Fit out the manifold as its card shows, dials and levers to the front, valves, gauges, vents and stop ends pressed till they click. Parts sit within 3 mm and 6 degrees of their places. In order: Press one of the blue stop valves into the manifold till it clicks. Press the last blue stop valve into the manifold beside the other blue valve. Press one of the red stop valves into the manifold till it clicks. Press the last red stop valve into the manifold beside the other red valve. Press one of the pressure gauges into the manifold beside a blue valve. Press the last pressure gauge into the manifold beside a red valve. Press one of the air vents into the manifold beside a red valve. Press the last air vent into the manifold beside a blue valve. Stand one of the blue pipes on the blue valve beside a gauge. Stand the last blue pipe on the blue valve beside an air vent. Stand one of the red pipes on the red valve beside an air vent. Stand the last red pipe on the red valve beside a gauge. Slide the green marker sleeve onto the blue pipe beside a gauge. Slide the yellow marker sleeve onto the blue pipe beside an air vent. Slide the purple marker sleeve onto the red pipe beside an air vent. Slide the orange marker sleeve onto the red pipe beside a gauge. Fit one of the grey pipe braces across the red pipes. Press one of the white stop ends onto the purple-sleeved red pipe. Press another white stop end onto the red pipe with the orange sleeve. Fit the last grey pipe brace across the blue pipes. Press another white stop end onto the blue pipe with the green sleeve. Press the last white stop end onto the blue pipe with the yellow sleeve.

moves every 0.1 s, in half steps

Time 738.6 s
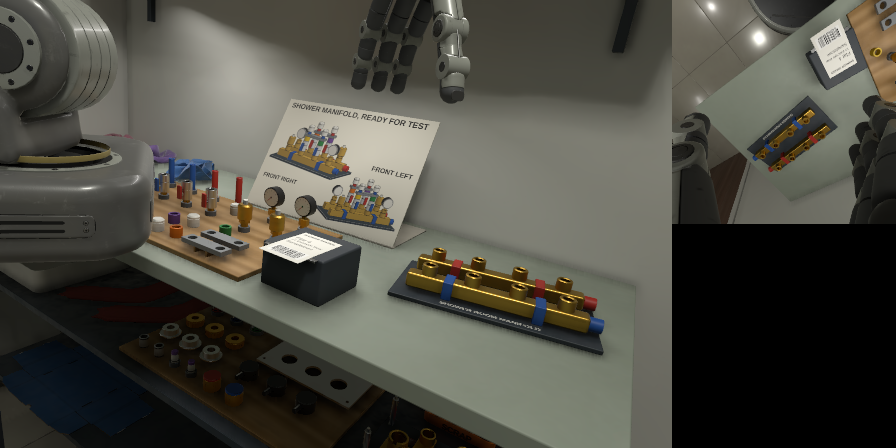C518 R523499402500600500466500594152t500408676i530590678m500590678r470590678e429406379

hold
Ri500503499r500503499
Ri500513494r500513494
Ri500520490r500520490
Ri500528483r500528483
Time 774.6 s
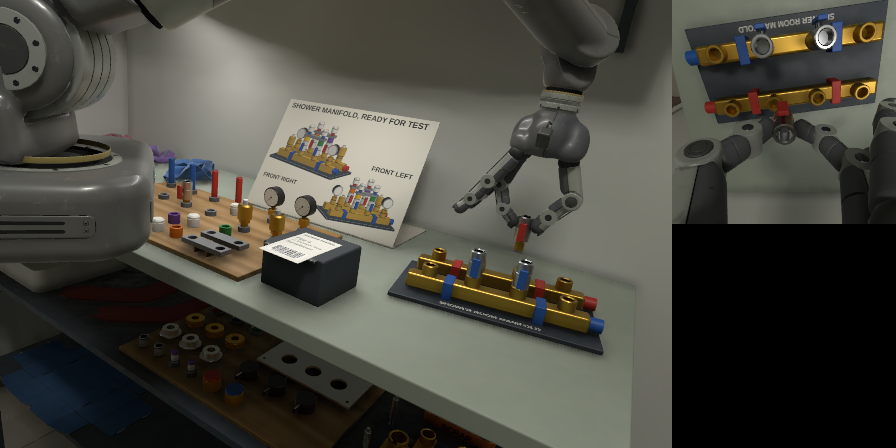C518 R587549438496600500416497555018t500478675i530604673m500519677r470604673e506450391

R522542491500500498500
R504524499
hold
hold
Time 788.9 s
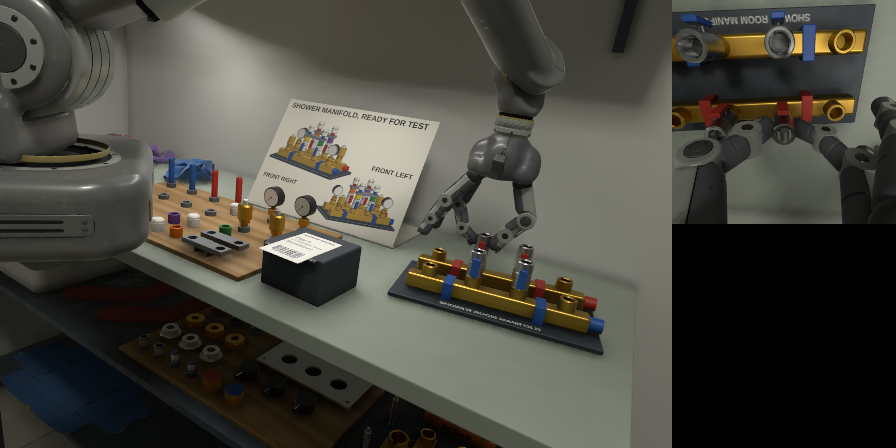C518 R572559444497600500412497547018t500478675i530598676m500519676r470595676e503447391

R498520500
R498518500
hold
hold
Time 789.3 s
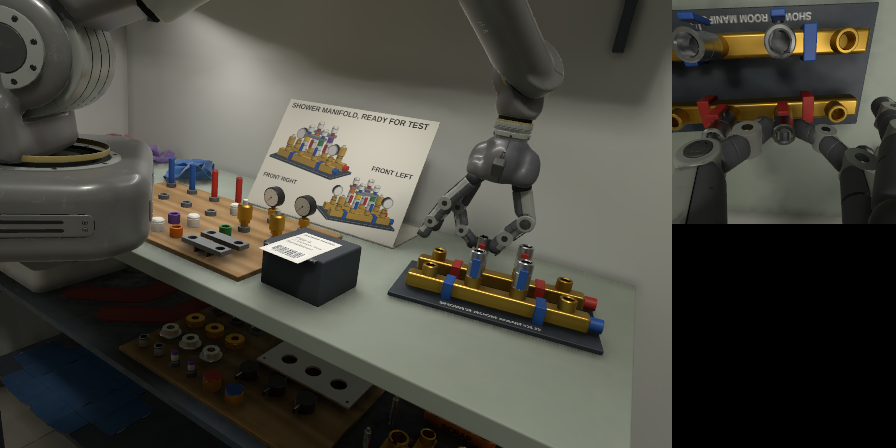C518 R572560444497600500412497547018t500478675i530598676m500519676r470595676e504447391

R498504500
R498496500
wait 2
Rt500514495m500479492
Rt500505499m500493498
Rt500499500m500501500
Rt500498500m500502500
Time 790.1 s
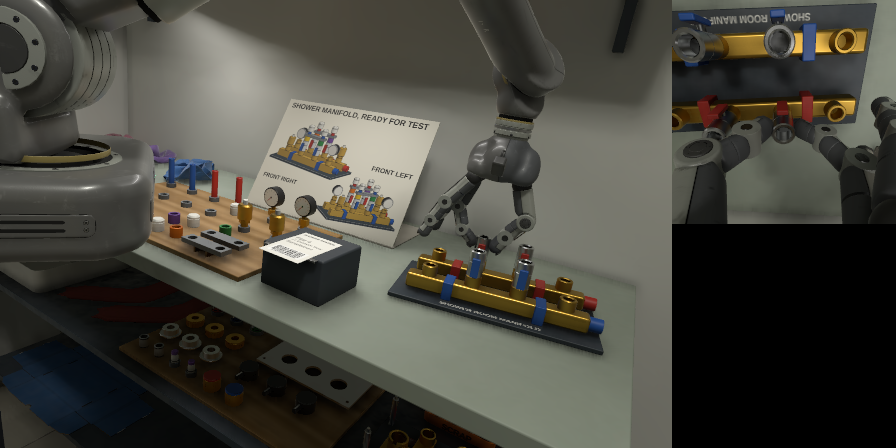C518 R572559444496600500412497547020t500476675i530598676m500520677r470595676e504447391

Rt500498500m500503500
hold
Rm500501500
Rt500499499
R500496500t500496499i500502499m500503500r500502499
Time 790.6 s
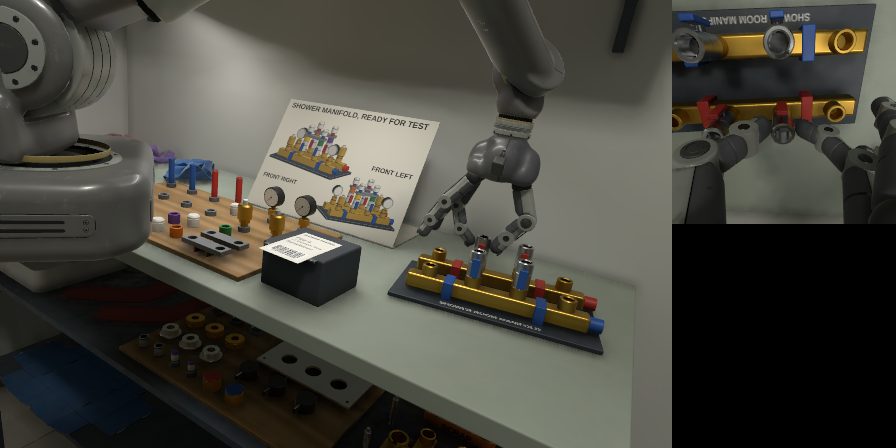C518 R571559444496600500412497547025t500474675i530598676m500522677r470595676e503447391

R498478500t500495499i500514492m500504500r500515492
R493458503t500496501i500517490m500505501r500517491
R471446516500502500500i500516490r500516490
R446448532t500495501i500512491m500507501r500515489
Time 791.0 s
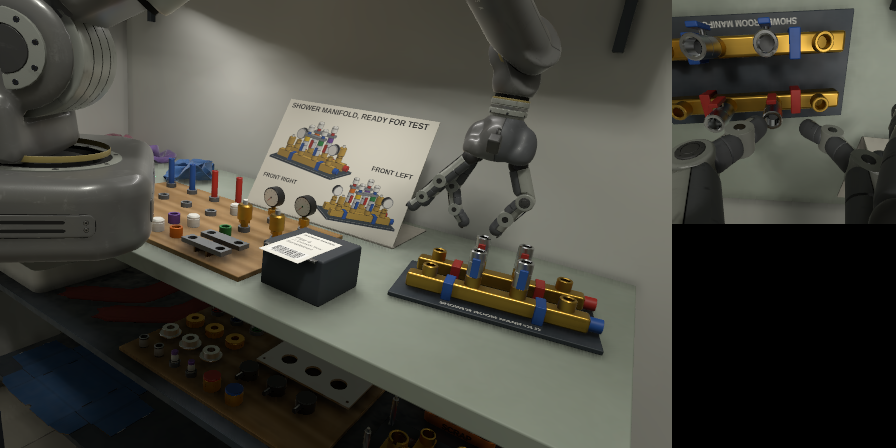C518 R567550447497600500412497548035t500469676i530615665m500527678r470612667e500442390

R426460543500502500500t500488500i500508493m500514500r500513490
R415476547500504500500t500488500
R413488548500506500500i500508493r500505496
R411494550500506500500i500508493m500503500
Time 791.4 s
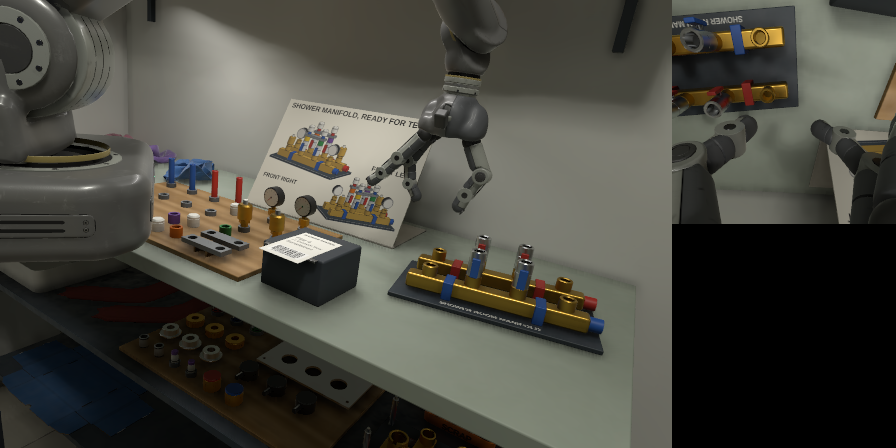C518 R551545456497600501413497550057t500459676i530617663m500540678r470623658e490432393

R410498552500504500500
R411500550500504500500i500505496r500501499
R413502548500506500500
R411502550500506500500i500503497
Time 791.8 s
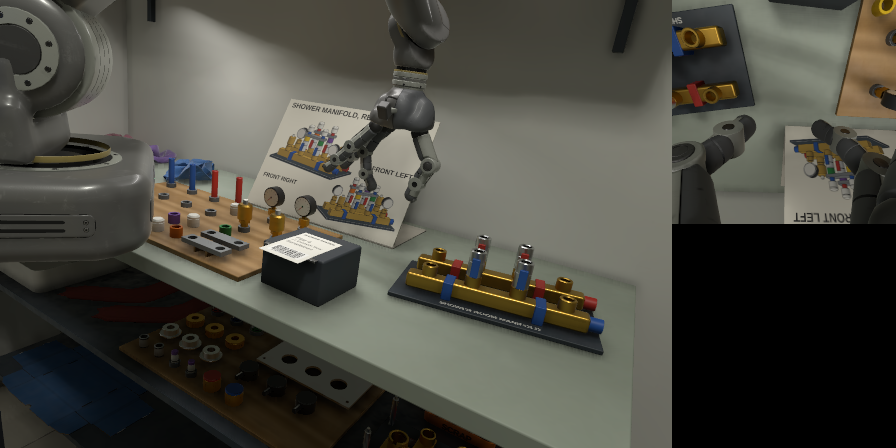C518 R529545469498600501416498554060t500457676i530624657m500540678r470624657e482427398

R411502550500506500500i500501499
R411502550500506500500
R411504550500506500500
R413504550500506500500
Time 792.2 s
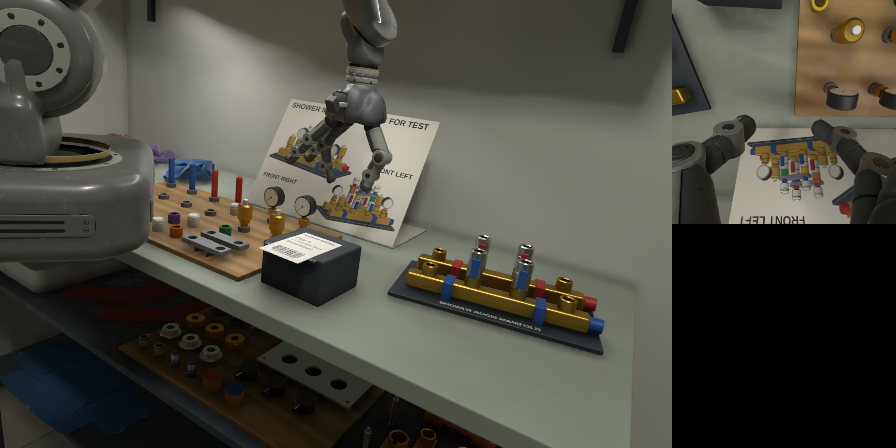C518 R509546480499600500419499558060t500457676i530625657m500540678r470625657e475424404

R411504550500504500500
R411504548500504500500
R413508548500504500500
R413510550500504500500
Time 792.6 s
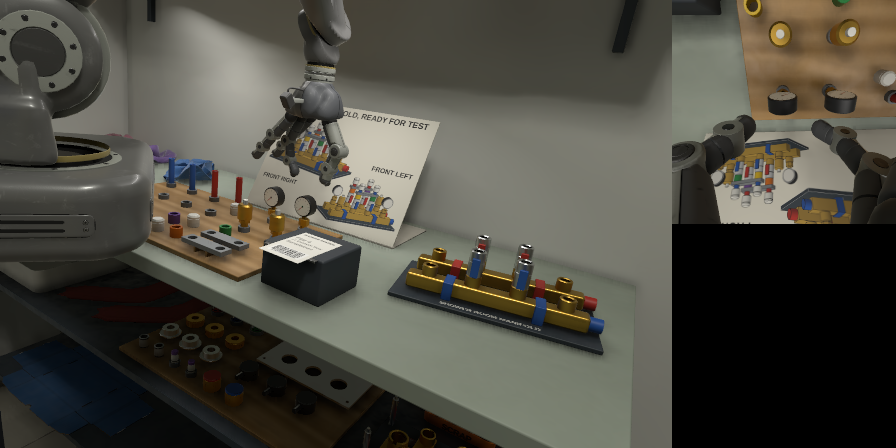C518 R489548491500600500421500561060t500457676i530625657m500540678r470625657e470423411

R415514547500504500500
R424518542502504500500
R444524531502502500500
R466526519
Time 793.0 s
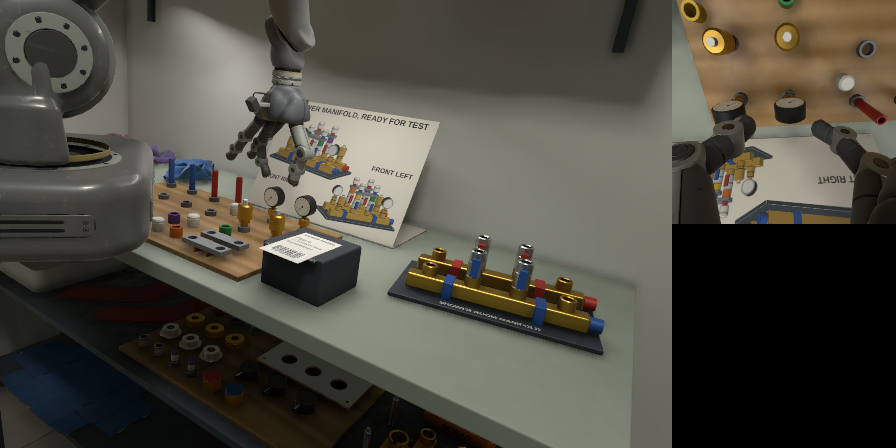C518 R475552500500600500422500563060t500457676i530625657m500540678r470625657e466425419

R484516510
hold
hold
hold
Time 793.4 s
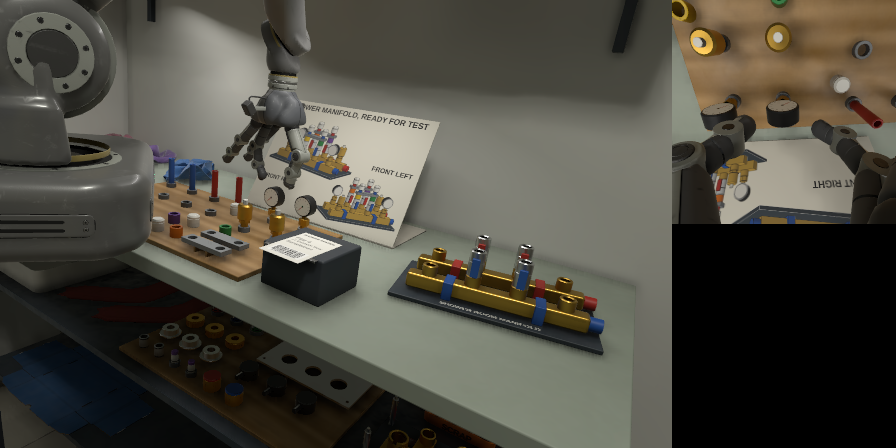C518 R474554500500600500422500563060t500457676i530625657m500540678r470625657e466426420

R502518500
R504536501
R502542500
R500538500t500504500m500496500
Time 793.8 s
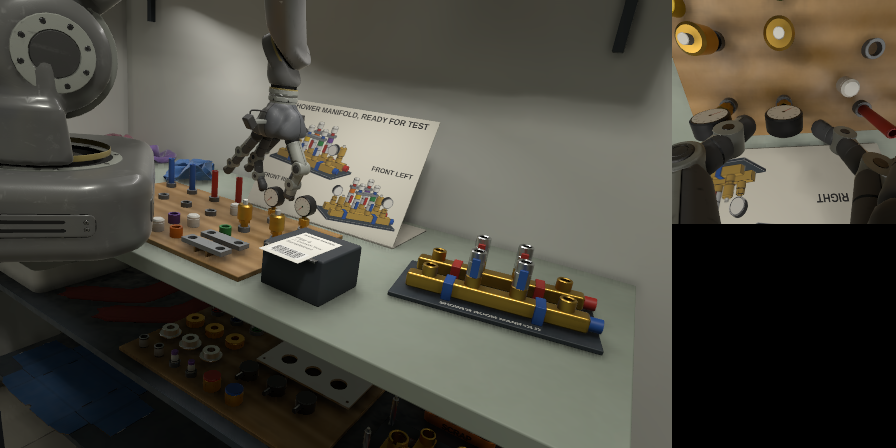C518 R474561501500600500422500563060t500457676i530625657m500540678r470625657e468429423

R498526498t500505500m500495500
R500514500t500509500m500491500
R500506500t500512500m500488500
Rt500512500m500489500
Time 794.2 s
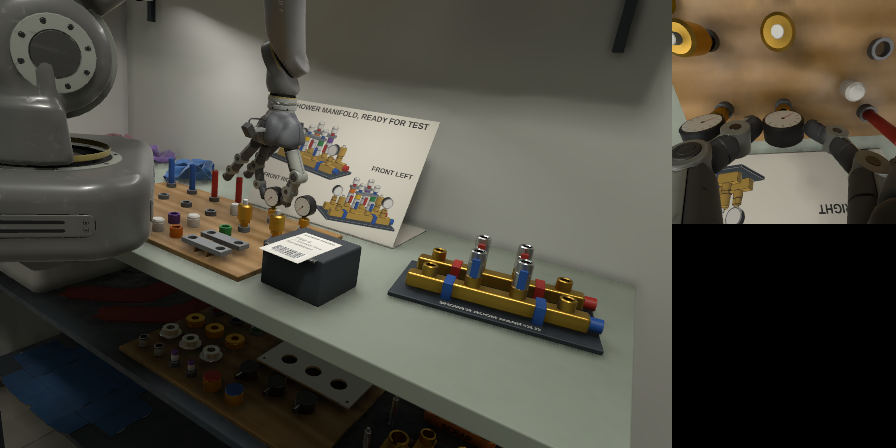C518 R474564501500600500422500563041t500466676i530625657m500531678r470625657e469431425

Rt500506499i500498502m500492498r500498502
Rt500512496i500494505m500479493r500493506
Rt500520492i500493506m500467486
Rt500521492i500493506m500466486r500492506
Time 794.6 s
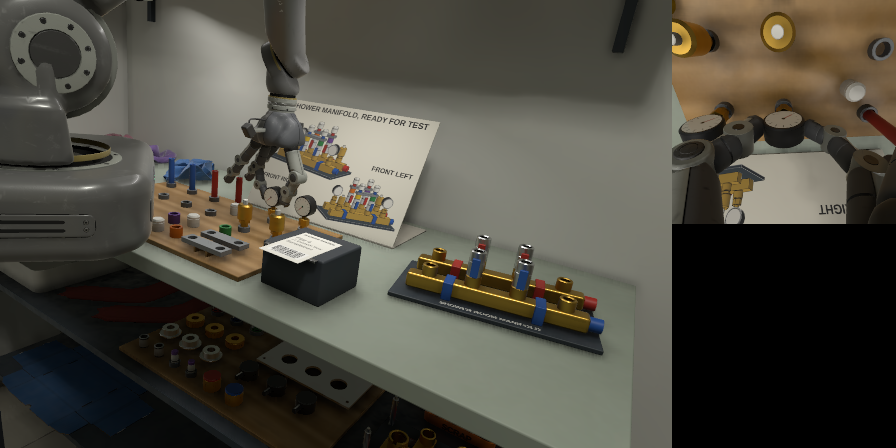C518 R474564501500600500422500563038t500468675i530619662m500529677r470619662e469431425

Rt500523492i500492506m500465486r500492506
Ri500492506r500492506
R500496500i500492506r500492505
R500482500i500492505r500492505
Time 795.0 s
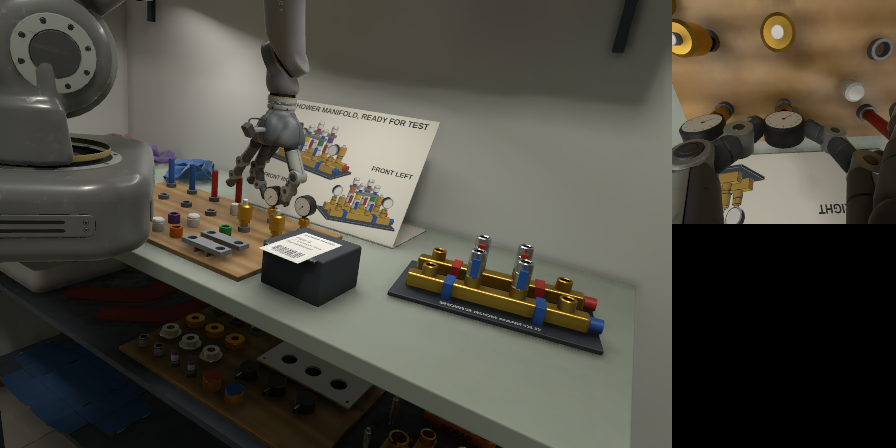C518 R474563501500600500422500563037t500469675i530611668m500529677r470609669e469431425

R502462498r500492505
R505438497i500497502r500492505
R510420491i500496502r500492505
R525412482
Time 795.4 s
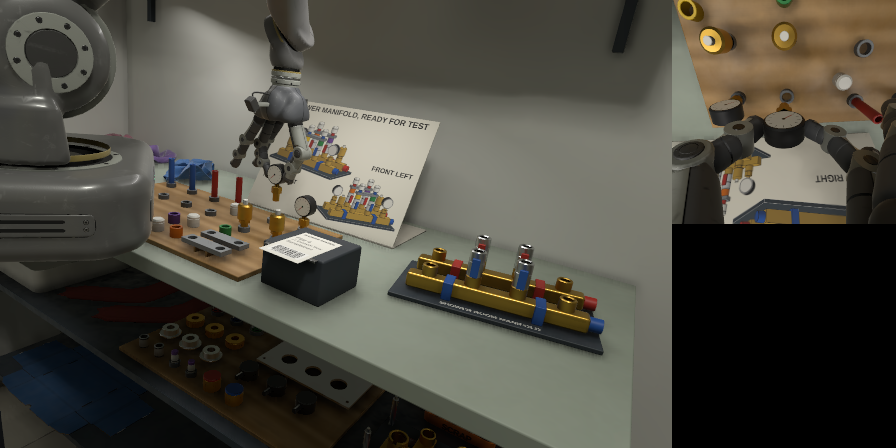C518 R475551500500600501422500563037t500469675i530606671m500529677r470601674e466425419

R543416471498500500500
R559430459i500496502r500499500
R571446449498498500500
R578462442i500496502
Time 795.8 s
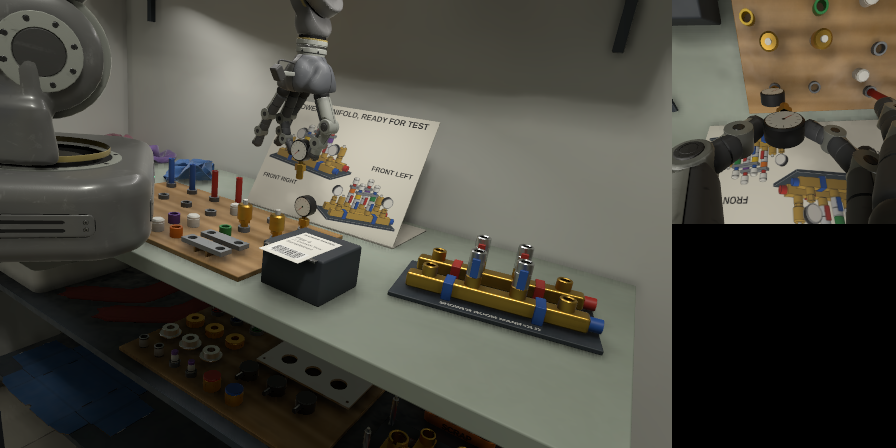C518 R489535489500600500422500562037t500469675i530600674m500529677r470598675e463419407

R583474441498496500500r500498501
R583486441
R583492441498498500500i500498501r500497501
R585496439500496500500
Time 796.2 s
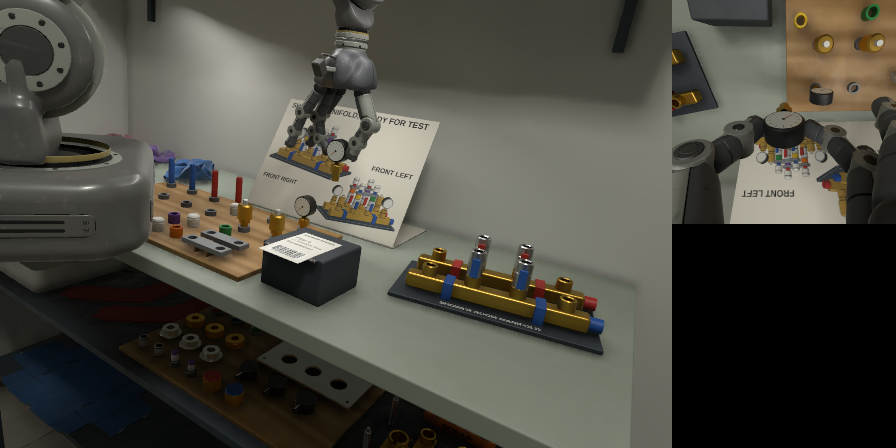C518 R508532476500600500420500560037t500469675i530597675m500529677r470595676e465417400

R585498439500496500500
R583498439498496498500
R583498439498496498500
R583498439
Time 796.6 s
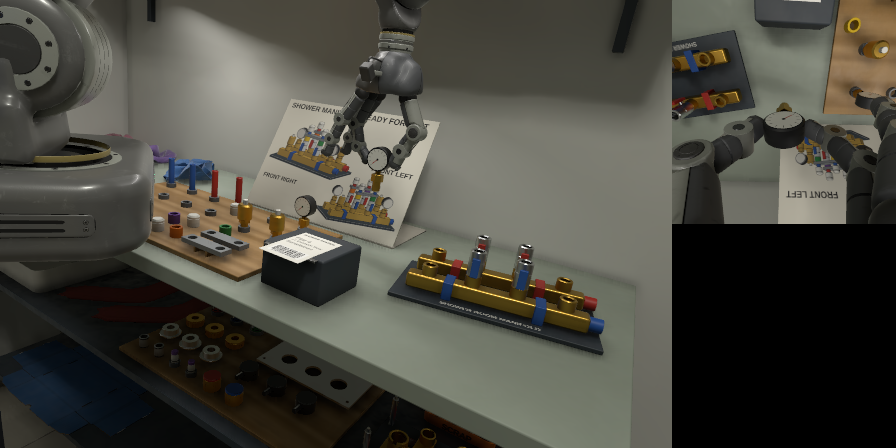C518 R526531462501600500418501557037t500469675i530597676m500529677r470595676e469418394

R585498439498496500500
R585498441
R583498441500496498500
R583500439500496498500
